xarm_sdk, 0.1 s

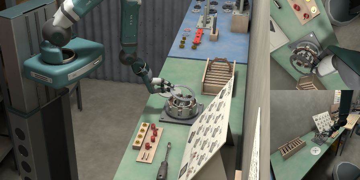R 392 302 121, 76 62 -21, -23 -5 -97, 0, tips 16 40 123, 17 52 125, 6 45 63. Base. Camera 1182 -1097 1041, -50 71 -50, 83 56 -2
arm.set_servo_cartesian([391.7, 301.8, 120.7, -102.2, 5.9, -51.9])
arm.set_gripper_position(0)
arm.move_thumb(15.8, 39.8, 123.3)
arm.move_index(16.5, 51.5, 125.5)
arm.move_middle(6.5, 44.5, 63.2)
base.move(0.0, 0.0, 0.0)

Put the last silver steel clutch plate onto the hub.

arm.set_servo_cartesian([394.0, 303.7, 104.5, -106.1, 5.4, -52.3])
arm.set_gripper_position(5)
arm.move_thumb(17.1, 51.7, 118.8)
arm.move_index(18.4, 38.6, 120.6)
arm.move_middle(6.5, 44.6, 63.2)
